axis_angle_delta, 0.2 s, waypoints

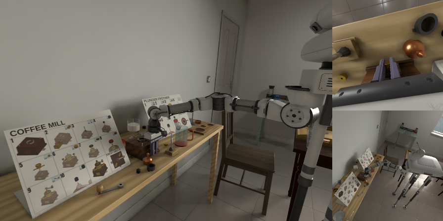R 866 62 30, 0 1 -100, 18 98 1, 14. Base. Camera 446 849 490, 40 -88 -24, -91 -42 3

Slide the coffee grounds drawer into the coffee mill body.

position: 0.8 -0.1 -0.1; rotation: 0.06 -0.85 0.53 0.1; gripper: 0.0
